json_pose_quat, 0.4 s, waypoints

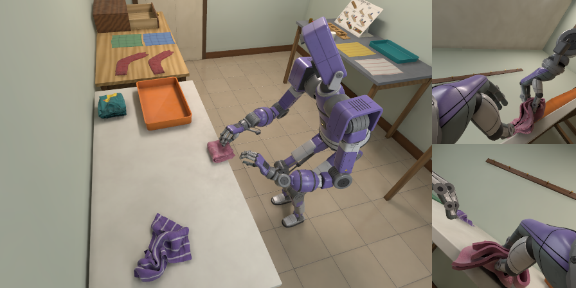R 570 -76 43, 67 26 -70, 65 25 72, 4, tips 17 32 125, 21 52 126, 8 51 126, -13 48 122. L 497 43 36, 71 -64 -31, -23 21 -95, 37, tips 15 -21 124, 21 -73 125, 4 -73 125, -13 -73 122. Base. Camera 940 838 1034, -23 -66 -71, -96 28 5
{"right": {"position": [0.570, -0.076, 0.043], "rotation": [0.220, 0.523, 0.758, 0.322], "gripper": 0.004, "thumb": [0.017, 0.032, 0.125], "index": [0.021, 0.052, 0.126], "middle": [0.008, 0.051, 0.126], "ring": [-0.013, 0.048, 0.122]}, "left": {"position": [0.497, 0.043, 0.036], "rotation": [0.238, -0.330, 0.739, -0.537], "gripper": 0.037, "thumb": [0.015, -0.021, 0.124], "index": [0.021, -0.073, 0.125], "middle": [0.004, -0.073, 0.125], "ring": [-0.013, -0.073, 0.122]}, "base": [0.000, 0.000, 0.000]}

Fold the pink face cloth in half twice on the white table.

{"right": {"position": [0.570, -0.076, 0.045], "rotation": [0.207, 0.529, 0.751, 0.338], "gripper": 0.000, "thumb": [0.019, 0.071, 0.107], "index": [0.019, 0.029, 0.115], "middle": [0.005, 0.039, 0.120], "ring": [-0.012, 0.047, 0.121]}, "left": {"rotation": [0.239, -0.335, 0.738, -0.535], "index": [0.021, -0.072, 0.126], "middle": [0.004, -0.072, 0.126]}, "base": [0.001, 0.000, 0.000]}
